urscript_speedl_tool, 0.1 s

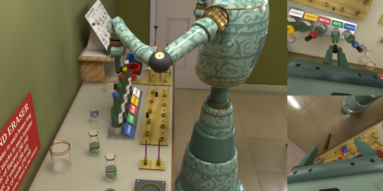R 374 718 2165, 1 100 -1, -41 0 -91, 110. L -118 708 1500, 0 100 1, -8 1 -100, 15. Base. Camera 1011, 0 50 87, 100 -1 0

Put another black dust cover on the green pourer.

speedl(in_tool([0.000, 0.000, 0.000, 0.00, 0.00, 0.00]), a=5) # right
rq_move(0) # right
speedl(in_tool([0.000, -0.001, 0.077, 0.00, 0.00, 0.00]), a=5) # left
rq_move(235) # left
set_base([0.000, 0.000, 0.00])
